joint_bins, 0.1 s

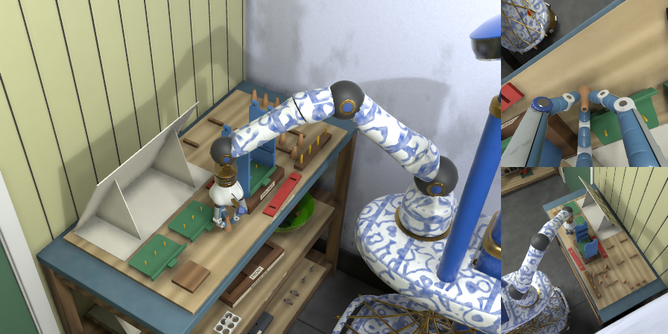R joints -21 45 18 78 -14 60 12, 526 300 51, -1 0 -100, 87 50 0, 16, tips 0 -16 147, 14 8 147, -14 8 147. Torso joints 500. Base. Camera -161 1246 1290, 40 -63 -67, -84 -54 0

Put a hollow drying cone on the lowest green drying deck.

128 128 128 128 128 128 128 0 128 129 128 128 128 128 129 127 128 128 128 128 128
